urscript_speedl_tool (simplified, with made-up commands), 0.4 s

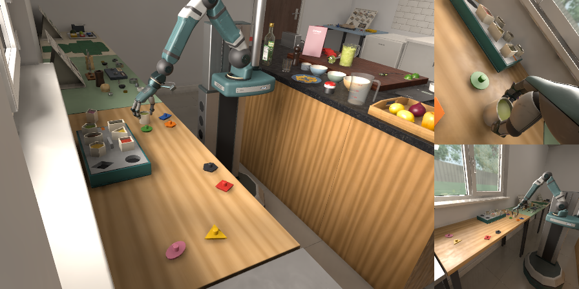R -308 601 1349, -8 99 10, -77 0 -64, 48, tips 15 14 125, 24 77 125, 6 77 126. Base. Camera 643, 3 48 88, 100 -5 0

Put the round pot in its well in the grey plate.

speedl(in_tool([0.008, 0.009, -0.040, 0.00, 0.00, -0.03]), a=5)
rq_move(173)
set_thumb([0.002, 0.030, -0.004])
set_index([-0.002, -0.017, -0.003])
set_middle([0.000, -0.013, -0.004])
set_base([0.000, 0.000, 0.000])
